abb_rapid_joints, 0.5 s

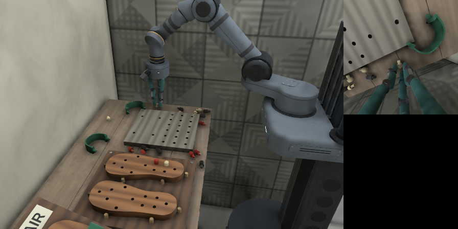R joints 31 -21 39 93 -15 55 48, 593 -151 12, 0 0 -100, 96 29 0, 19. Torso joints 694. Camera 340 926 648, 15 -83 -54, -98 -17 0
MoveAbsJ [30.8,-20.8,39.0,93.4,-14.8,55.5,48.5], vmax, fine, tool0;
g_MoveTo 19.4;
Set_torso [694.5];

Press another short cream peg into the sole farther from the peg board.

MoveAbsJ [23.4,-28.0,30.4,96.2,-26.1,64.8,64.3], vmax, fine, tool0;
g_MoveTo 17.4;
